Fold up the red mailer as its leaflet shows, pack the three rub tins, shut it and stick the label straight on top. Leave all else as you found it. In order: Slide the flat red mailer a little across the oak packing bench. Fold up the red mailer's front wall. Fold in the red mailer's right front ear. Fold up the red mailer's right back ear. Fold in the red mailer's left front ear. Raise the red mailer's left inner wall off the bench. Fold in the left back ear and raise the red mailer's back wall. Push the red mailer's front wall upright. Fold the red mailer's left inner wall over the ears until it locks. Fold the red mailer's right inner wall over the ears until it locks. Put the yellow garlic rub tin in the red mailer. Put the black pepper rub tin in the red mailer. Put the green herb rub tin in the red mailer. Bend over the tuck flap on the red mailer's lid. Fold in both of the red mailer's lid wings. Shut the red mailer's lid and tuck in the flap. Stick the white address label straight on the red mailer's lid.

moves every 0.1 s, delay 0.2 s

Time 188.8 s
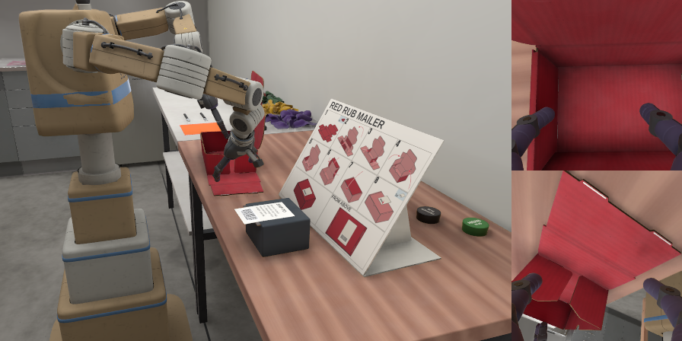C520 R483610548483580557426528439098t500439646i500553647e463529469 L473602614538592508519500402089t500553646i500448646e433511654

R500496495498489491500t500507500i500488500 L503516501499500503500
R500497494498489491500t500508500i500488500 L503516502499500502500
R500497495498488491500t500509500i500488500 L503516502e502518500
R500498495498488492500t500509500i500488500 L503516502
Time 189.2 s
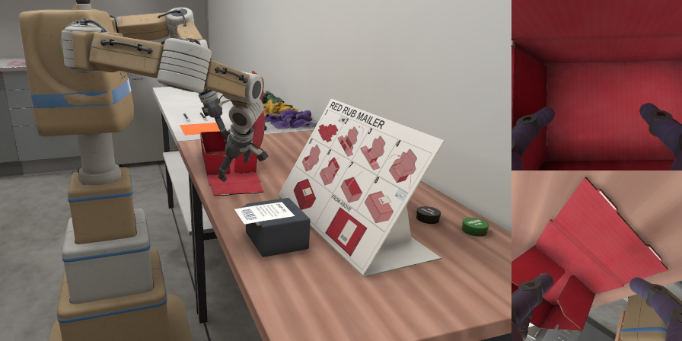C520 R484609546485584552442535426074t500449646i500539647e463527469 L475609614534594507519500402089t500553646i500448646e434517652

R501498495497488491500t500509500i500488500 L503517502
R502499495497489491500t500508500i500494500 L504517502
R502500495498489491500t500511500i500495500 L503516501
R502501496498488491500t500512500i500496500 L501513501
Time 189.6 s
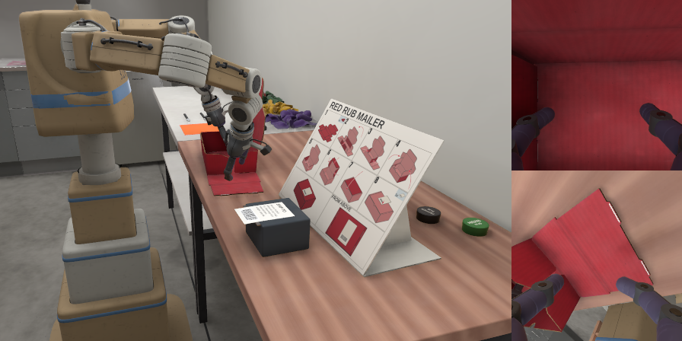C520 R485609543487588546461538416049t500460646i500526647e463524470 L477617614533594506519500402089t500553646i500448646e434523652

R503501497498489491500t500512500 L499509501
R503501498498489491500t500503499i500495499 L499508501
R504502498498488491500t500511496i500481494 L498510501
R505503498498488491500t500504499i500497499 Li500500501
